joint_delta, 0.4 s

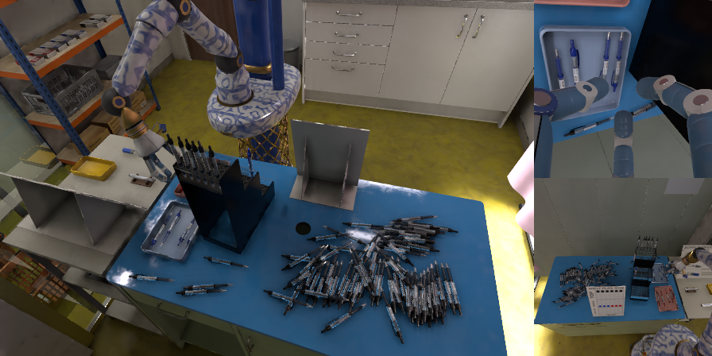R joints 4 33 -3 90 32 60 -96, 578 57 186, 6 43 -90, 28 86 43, 28, tips 0 -23 147, 19 11 147, -19 11 147. Torso joints 540. Base. Camera 1039 642 858, -60 -33 -73, -41 91 -7

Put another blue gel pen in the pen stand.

R396591462431314432473500t500501500i501500500m499500500 B500500500
